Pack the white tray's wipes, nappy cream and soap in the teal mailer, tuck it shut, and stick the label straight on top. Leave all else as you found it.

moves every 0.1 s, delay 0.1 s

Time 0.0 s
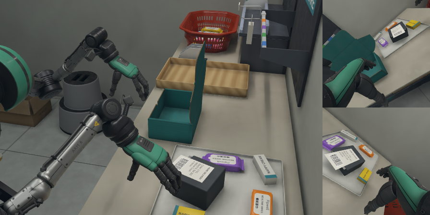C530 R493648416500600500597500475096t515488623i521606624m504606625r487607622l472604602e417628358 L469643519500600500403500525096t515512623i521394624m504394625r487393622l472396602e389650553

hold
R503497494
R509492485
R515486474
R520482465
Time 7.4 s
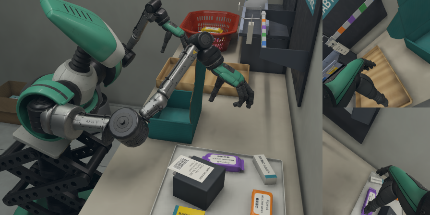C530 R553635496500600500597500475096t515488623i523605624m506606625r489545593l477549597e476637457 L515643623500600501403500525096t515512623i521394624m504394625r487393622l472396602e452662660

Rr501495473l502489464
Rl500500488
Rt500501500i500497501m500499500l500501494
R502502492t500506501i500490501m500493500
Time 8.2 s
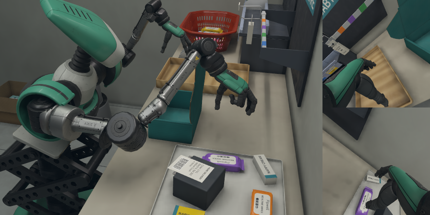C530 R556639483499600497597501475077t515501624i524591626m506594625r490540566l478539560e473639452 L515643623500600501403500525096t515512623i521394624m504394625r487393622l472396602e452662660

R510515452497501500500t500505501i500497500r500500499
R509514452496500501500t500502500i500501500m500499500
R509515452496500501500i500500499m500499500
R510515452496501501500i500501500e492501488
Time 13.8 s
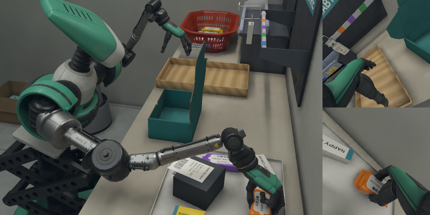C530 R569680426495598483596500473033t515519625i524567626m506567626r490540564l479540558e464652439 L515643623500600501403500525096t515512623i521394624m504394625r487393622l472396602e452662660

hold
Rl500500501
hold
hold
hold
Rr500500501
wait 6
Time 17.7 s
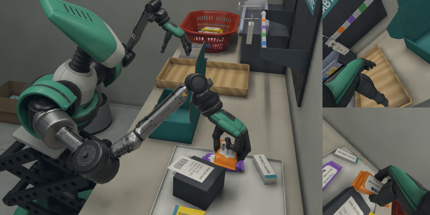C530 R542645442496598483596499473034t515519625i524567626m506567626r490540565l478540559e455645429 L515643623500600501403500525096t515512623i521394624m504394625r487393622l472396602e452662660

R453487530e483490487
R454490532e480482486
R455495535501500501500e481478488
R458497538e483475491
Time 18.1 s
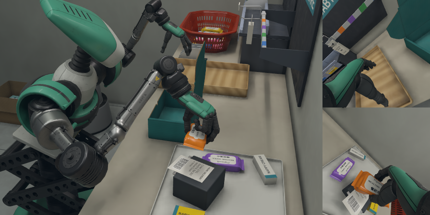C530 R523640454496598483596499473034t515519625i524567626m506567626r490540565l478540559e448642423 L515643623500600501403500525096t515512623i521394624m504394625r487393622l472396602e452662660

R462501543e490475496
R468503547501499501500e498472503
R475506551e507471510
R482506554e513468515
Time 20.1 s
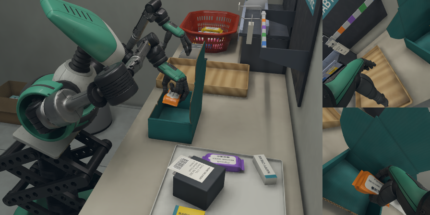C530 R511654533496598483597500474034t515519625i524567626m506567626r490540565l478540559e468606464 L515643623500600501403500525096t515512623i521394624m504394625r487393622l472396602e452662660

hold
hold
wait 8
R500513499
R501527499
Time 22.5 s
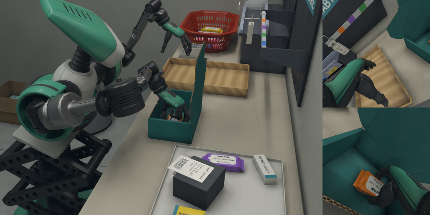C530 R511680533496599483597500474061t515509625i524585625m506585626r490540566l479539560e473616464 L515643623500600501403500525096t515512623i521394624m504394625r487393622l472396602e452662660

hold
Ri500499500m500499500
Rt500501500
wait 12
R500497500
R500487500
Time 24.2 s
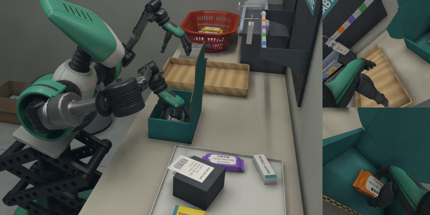C530 R511680533496598483597500474063t515508625i524586625m506586625r490540566l479539560e473616464 L515643623500600501403500525096t515512623i521394624m504394625r487393622l472396602e452662660

R500476500
R500467499
R499461497t500502500i500497500m500497500e491484496
R498454492i500498500m500498500e487480492
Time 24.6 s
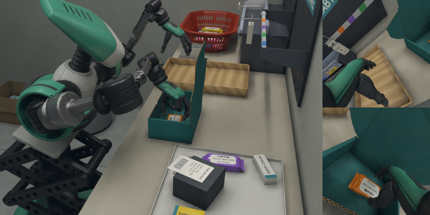C530 R511669533496599483597500474063t515508625i524586625m506586625r490540566l479539560e472613463 L515643623500600501403500525096t515512623i521394624m504394625r487393622l472396602e452662660

R496449487t501512499i500494500m500494499r500500498l500501498e484479488
R494448480t500502500i500498500m500498500r499500500l500501500
R492450474500499500500t500509499i500494499m500494499r500500499l500500499
R491454468500498500500t500496500i500501500m500501500r500500501l500500501
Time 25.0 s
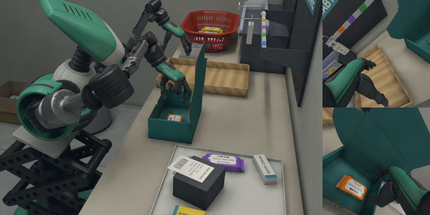C530 R509646525496599484597500475051t515515624i524580625m506581625r490540565l479539559e463604456 L515643623500600501403500525096t515512623i521394624m504394625r487393622l472396602e452662660

R492456465500496500500
R495458461500495500500e475495471
R499461459499493500500e475498471
R508466457499492500500e479504473
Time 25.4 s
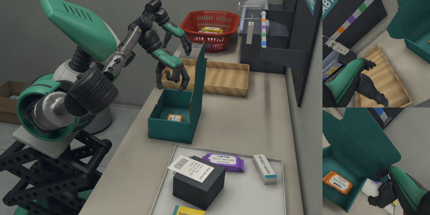C530 R506630511497599484598500481055t515512624i524582625m506582625r490540566l479539560e456602446 L515643623500600501403500525096t515512623i521394624m504394625r487393622l472396602e452662660

R518474456499491500500e484509476
R529487457500491500500e491513481
R537498460500492500500e497516485
R542509464499493500500e502516490
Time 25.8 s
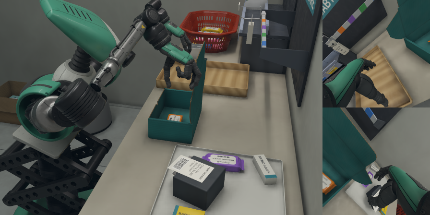C530 R515621493498599484600501494056t515512624i524582625m506582625r490540566l479539560e449605436 L515643623500600501403500525096t515512623i521394624m504394625r487393622l472396602e452662660

R543516468499494499500e505517493
R544521471499494499500e507516496
R544525473500494499500
R544526475500495499500
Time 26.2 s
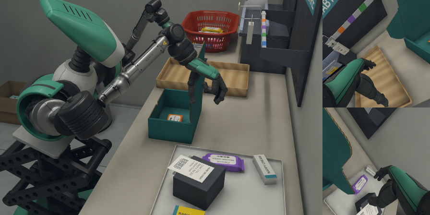C530 R536629479500599483600501504056t515512624i524582625m506582625r490540566l479539560e452614433 L515643623500600501403500525096t515512623i521394624m504394625r487393622l472396602e452662660

R543528477500496499500
R544529480499497499500
R546530483500497499500e519513513
R547530487e522510519
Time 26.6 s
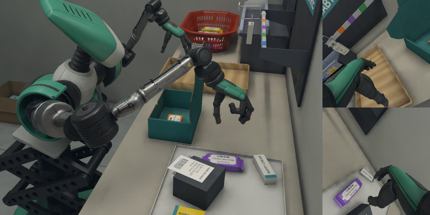C530 R555641469501599483600501510056t515512624i524582625m506582625r490540566l479539560e459620437 L515643623500600501403500525096t515512623i521394624m504394625r487393622l472396602e452662660

R547530490
R548529495499500499500
R546527499
R537520502
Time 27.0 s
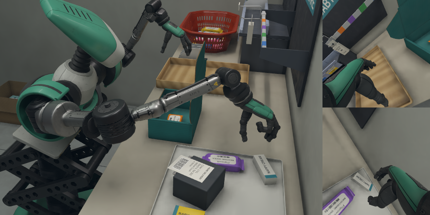C530 R574653466501599483599501510056t515512624i524582625m506582625r490540566l479539560e470625450 L515643623500600501403500525096t515512623i521394624m504394625r487393622l472396602e452662660

R525513503
R513506503
hold
hold
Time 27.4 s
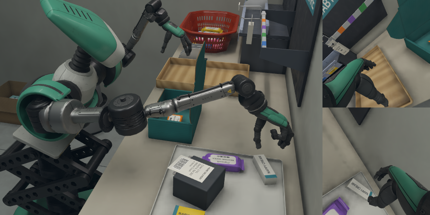C530 R581656466501599483599500510056t515512624i524582625m506582625r490540566l479539560e475627460 L515643623500600501403500525096t515512623i521394624m504394625r487393622l472396602e452662660

hold
R500508501
R499519501
R499532500
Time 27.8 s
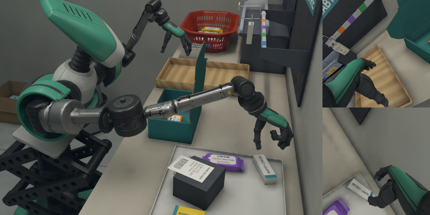C530 R581660467502599483599500510056t515512624i524582625m506582625r490540566l479539560e475629458 L515643623500600501403500525096t515512623i521394624m504394625r487393622l472396602e452662660

R499538500
R499538501e498514490
R499533500
R499525500
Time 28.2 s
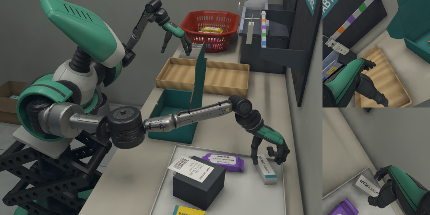C530 R581674467502599483599500510056t515512624i524582625m506582625r490540566l479539560e474634454 L515643623500600501403500525096t515512623i521394624m504394625r487393622l472396602e452662660

R499516500
R500507500
hold
hold
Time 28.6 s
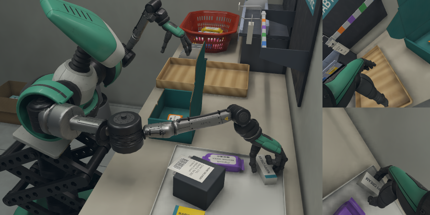C530 R581680467502599483599500510056t515512624i524582625m506582625r490540566l479539560e474638453 L515643623500600501403500525096t515512623i521394624m504394625r487393622l472396602e452662660

Rt500503500i500497500m500498500
Rt500509500i500492500m500492500
Rt500512500i500488500m500488500
Rt500511500i500488500m500488500
Rt500501500i500499500m500500501
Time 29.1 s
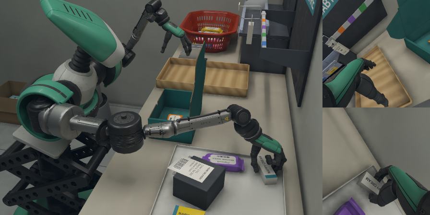C530 R581680467502599483599500510035t515522624i524571626m506571625r490540566l479539560e474638453 L515643623500600501403500525096t515512623i521394624m504394625r487393622l472396602e452662660

Rt500504499i500498499m500499499r500500499l500500499
Rt501510498i499496499m500497499r500500497l500500497
Rt501515497i499492499m500492498
Ri499492499r500500497l501500497
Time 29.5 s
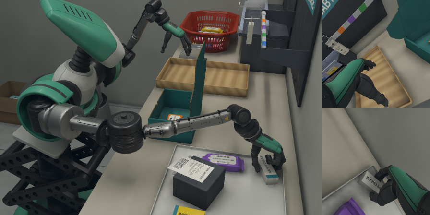C530 R581680467502599483599500510032t515524624i523570625m506571625r490540564l479539557e474638453 L515643623500600501403500525096t515512623i521394624m504394625r487393622l472396602e452662660

Ri499492498r500500497l501501498
R499500500t501513497r500500497l501501498
Rr500500497l500500498
Rr500500497l500500498
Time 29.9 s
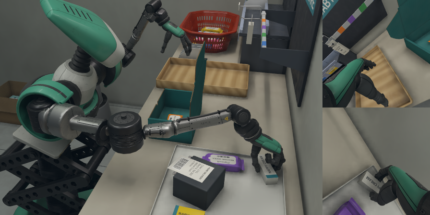C530 R581680467502599483599500510031t515524624i523570625m507570625r490540561l479540555e474638453 L515643623500600501403500525096t515512623i521394624m504394625r487393622l472396602e452662660

R500498500
R500488500r500501498l500501498
R498475500
R489463500500498500500
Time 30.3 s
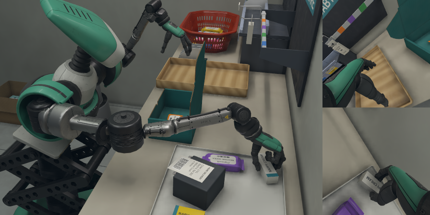C530 R581675467502599483599500510031t515524624i523570625m507570625r491541558l479541552e473636453 L515643623500600501403500525096t515512623i521394624m504394625r487393622l472396602e452662660

R477459498500495500500r499501499l500501499
R464462497500489500500e474483463
R454469496500484500500
R448477495500482500500r500501499l500500499
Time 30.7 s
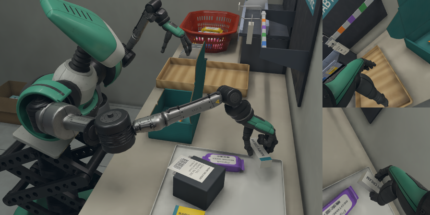C530 R567660466505598483597500524031t515524624i523570625m507570625r490541557l478542552e464629439 L515643623500600501403500525096t515512623i521394624m504394625r487393622l472396602e452662660

R445483496500482500500
R444487497500483501500
R443489499501483501500e460502470
R443492503501482501500
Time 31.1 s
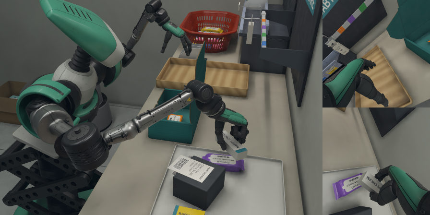C530 R545655465509598485588499548031t515524624i523570625m507570625r490542556l478542551e447631423 L515643623500600501403500525096t515512623i521394624m504394625r487393622l472396602e452662660

R443493506500482501500
R444494511500482501500
R446494517500481501500
R450493525500481501500e477499492
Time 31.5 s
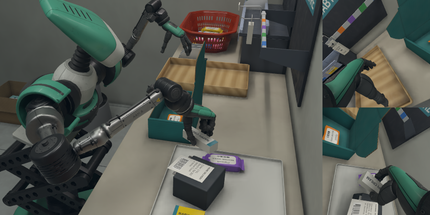C530 R521652469513598487572499569031t515524624i523570625m507570625r490542556l478542551e432633416 L515643623500600501403500525096t515512623i521394624m504394625r487393622l472396602e452662660

R454492532500482502500
R461492539501483502500
R468493545501483501500
R478496551501484501500
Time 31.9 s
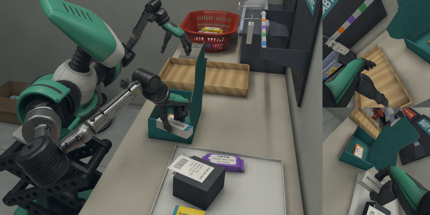C530 R506649482515598490556500583031t515524624i523570625m507570625r490542556l478542551e428633415 L515643623500600501403500525096t515512623i521394624m504394625r487393622l472396602e452662660

R487498555501485501500
R497501556500487501500e536492516
R505504555500488500500e539490521
R513508552501490500500e540493525
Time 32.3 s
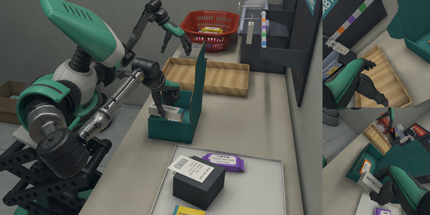C530 R502649505516599493537501593031t515524624i523570625m507570625r490542556l478542551e439630419 L515643623500600501403500525096t515512623i521394624m504394625r487393622l472396602e452662660

R518511546501491500500e538499526
R517509535501494499500e529499523
R513507523501496499500
R507503511
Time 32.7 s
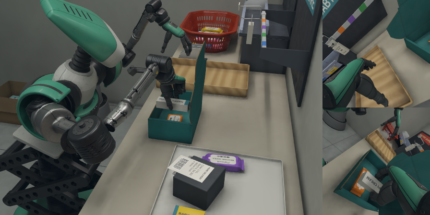C530 R509653523516599495526500597031t515524624i523570625m507570625r490542556l478542551e456628431 L515643623500600501403500525096t515512623i521394624m504394625r487393622l472396602e452662660

hold
hold
R499499500
R499502500
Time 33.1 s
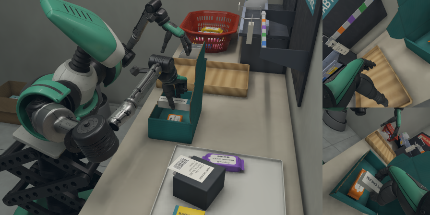C530 R510654524517599496526499597031t515524624i523570625m507570625r490542556l478542551e457628432 L515643623500600501403500525096t515512623i521394624m504394625r487393622l472396602e452662660

R497514500500499500500
R494527500
R495536500
R498538500e497513495
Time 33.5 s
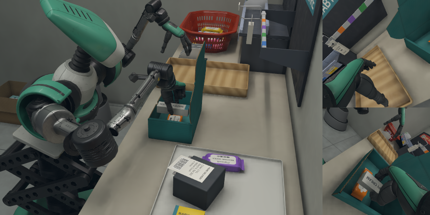C530 R508664524517599496525499597031t515524624i523570625m507570625r490542556l478542551e456633430 L515643623500600501403500525096t515512623i521394624m504394625r487393622l472396602e452662660

R499530501
R499518500t500510498i500495499r500501500
R500508500t500503500i500498500m500498500
Rt500499500i500501500m500501500r500499500
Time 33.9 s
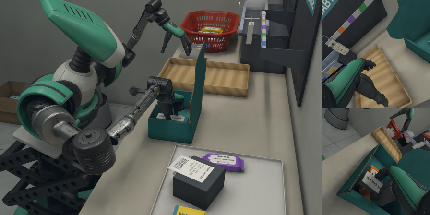C530 R508673524517599496525499597032t515523624i524570625m507570625r490543556l478542551e455636429 L515643623500600501403500525096t515512623i521394624m504394625r487393622l472396602e452662660

Rt500499500i500501500r500499500
Rt500499500i500502500m500502500
Rt500498500i500503500m500503500
Rt500496500i500504500m500504500
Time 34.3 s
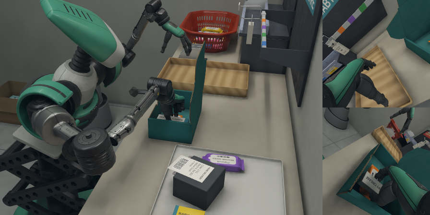C530 R508673524517599496525499597035t515521624i524572625m507572625r490542556l478542551e455636429 L515643623500600501403500525096t515512623i521394624m504394625r487393622l472396602e452662660

hold
Rr500499502l500499502
Ri500501500m500501500r500499504l500499503
Rl501498506
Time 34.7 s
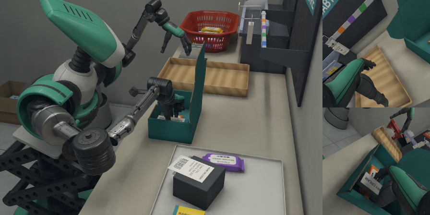C530 R508673524517599496525499597043t515518624i524575625m507576625r490541558l478541552e455636429 L515643623500600501403500525096t515512623i521394624m504394625r487393622l472396602e452662660

Rr500499506l500500504
Rl500500502
Rr500500504l500500502
Rr500500502
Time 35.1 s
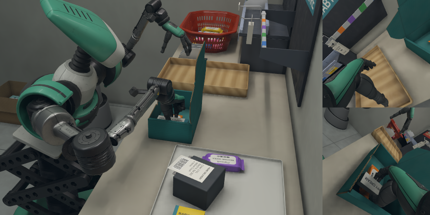C530 R508673524517599496525499597043t515518624i524576625m507576625r490540564l478540557e455636429 L515643623500600501403500525096t515512623i521394624m504394625r487393622l472396602e452662660

R499498500r500500502
R499487499500501500500l500500501
R499474498500503500500t500497500i500503500m500503500l501500501
R497461492500509500500t500492500i500509500m500508500
R494455485500516500500t500486500i500514500m500513500e486474494
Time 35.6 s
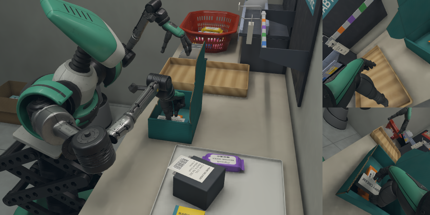C530 R508666524517599496528499596046t515516624i524577625m507577625r490540566l479540558e455632429 L515643623500600501403500525096t515512623i521394624m504394625r487393622l472396602e452662660

R491455474500519500500t500483500i500517500m500517500l500499501
R489460465500519500500t500482500i500517500m500518500
R488468458500519501500t500484499i500515499m500517500
R489474453499519501500
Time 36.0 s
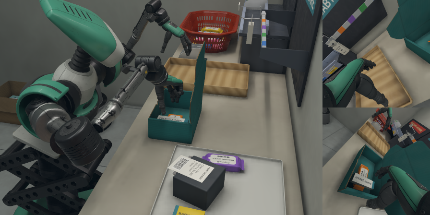C530 R504648512515598492553499585087t515496625i524598626m507598626r490540566l479539559e443625423 L515643623500600501403500525096t515512623i521394624m504394625r487393622l472396602e452662660

R491481450499519501500i500504499
R493486448499519500500e464501485
R496492446499519501500e465504486
R499496446500519501500t500499500e468507489
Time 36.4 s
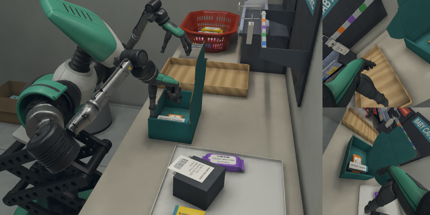C530 R500640490512598488574499567096t515489623i524605624m507606625r490540566l479539559e428626416 L515643623500600501403500525096t515512623i521394624m504394625r487393622l472396602e452662660

R503500447500519500500e472509491
R505505448499519500500e475509493
R507507450499519501500
R509509452499519501500
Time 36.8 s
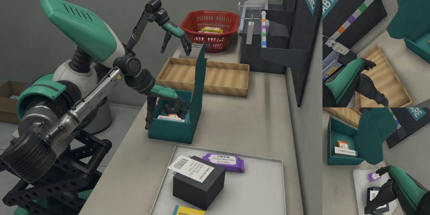C530 R502641468508599485590500544096t515488623i524605624m507606625r490540566l479539559e417629413 L515643623500600501403500525096t515512623i521394624m504394625r487393622l472396602e452662660

R512510453499519500500
R513511454499520500500
R513513455499520500500
R514513456499519500500
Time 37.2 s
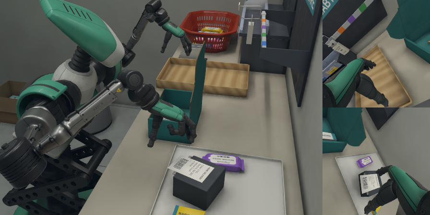C530 R506645448503599484599500517096t515488623i524605624m507606625r490540566l479539559e414633412 L515643623500600501403500525096t515512623i521394624m504394625r487393622l472396602e452662660

R514513455500519500500
R514514455500519500500
R514515455499519500500
R514515458499518500500
